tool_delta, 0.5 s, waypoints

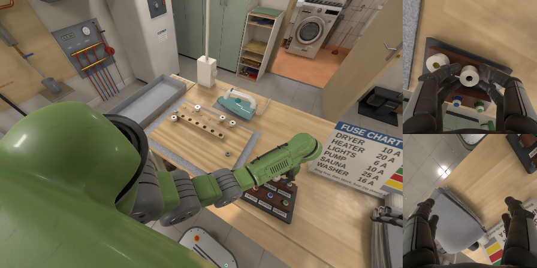R 590 563 23, 0 100 1, -29 -1 96, 126, tips 18 -74 147, 18 74 147, -18 74 147, -18 -74 147. L 345 700 285, 0 100 -1, 99 0 -17, 33, tips 18 25 147, 18 -25 147, -18 -25 147, -18 25 147. Base. Head 37 53. Camera 768, 0 80 60, 100 0 0

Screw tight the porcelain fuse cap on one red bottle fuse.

R500500500r500500500 L500499500500500369501t500500500i500500500m500500500r500500500 B500500500 E500500
